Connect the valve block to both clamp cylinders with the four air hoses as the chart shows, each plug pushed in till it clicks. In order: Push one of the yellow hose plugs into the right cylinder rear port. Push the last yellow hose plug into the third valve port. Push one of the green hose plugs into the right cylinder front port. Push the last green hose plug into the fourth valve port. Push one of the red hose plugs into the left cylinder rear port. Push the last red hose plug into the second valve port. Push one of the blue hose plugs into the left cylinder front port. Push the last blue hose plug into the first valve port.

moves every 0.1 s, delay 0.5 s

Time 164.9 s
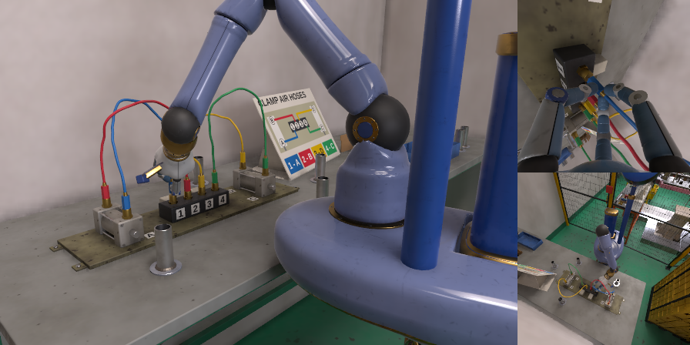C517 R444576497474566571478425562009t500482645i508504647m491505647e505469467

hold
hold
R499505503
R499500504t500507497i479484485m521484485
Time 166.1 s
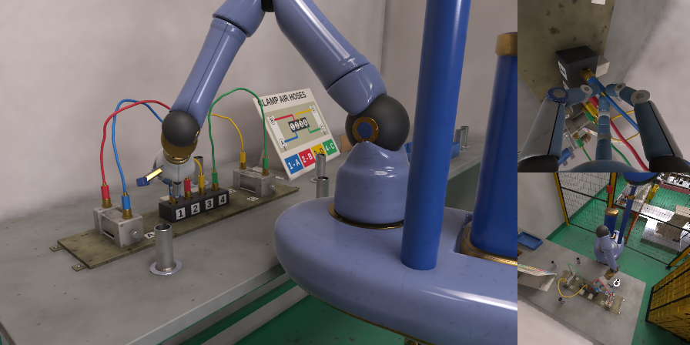C517 R444577497475566571478425562012t500483645i511506646m490506645e504470467

R512472454
R512474454
R512475452
R511478452e507495485
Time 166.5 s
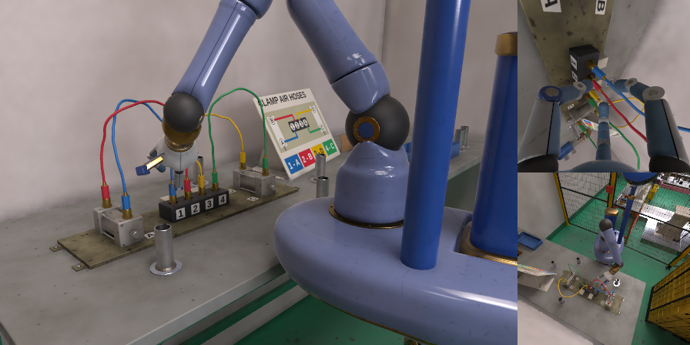C517 R449566484474565571478424562038t500473647i523513646m476514646e510463460

R509482458500501499500
R507486466
R504490473
R503494482
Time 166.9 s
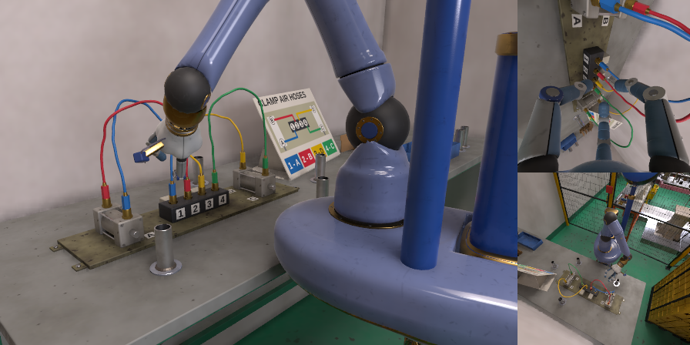C517 R454555464474565571478424562037t500473647i523513646m477514646e519456448

R501497491
hold
hold
hold
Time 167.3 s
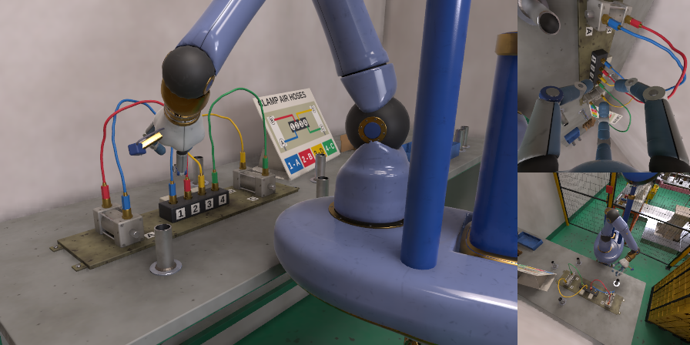C517 R457548447474565571478424562037t500473647i523513646m477514646e521454443

hold
hold
hold
hold
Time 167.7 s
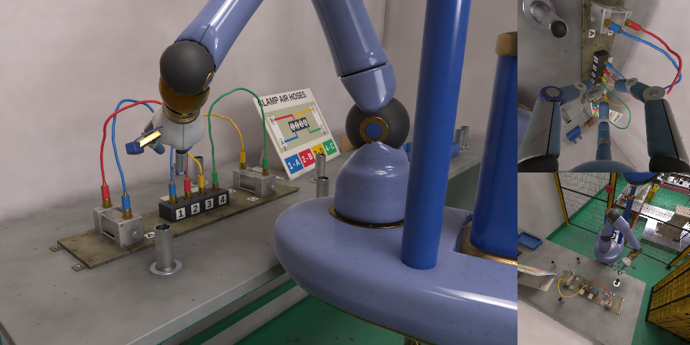C517 R458546444475565571478424562037t500473647i523513646m477514646e521454441

hold
hold
hold
hold
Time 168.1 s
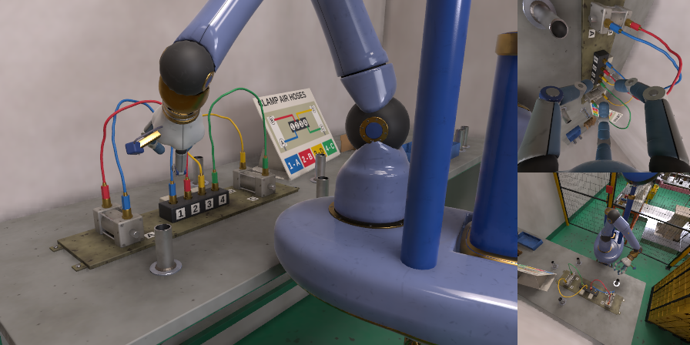C517 R458546444475565571478424562037t500473647i523513646m477514646e520454441

hold
hold
hold
hold
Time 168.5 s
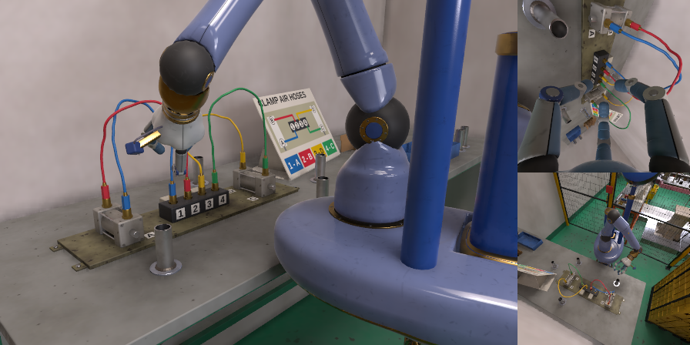C517 R458546444475565571478424562037t500473647i523513646m477514646e520454441

done
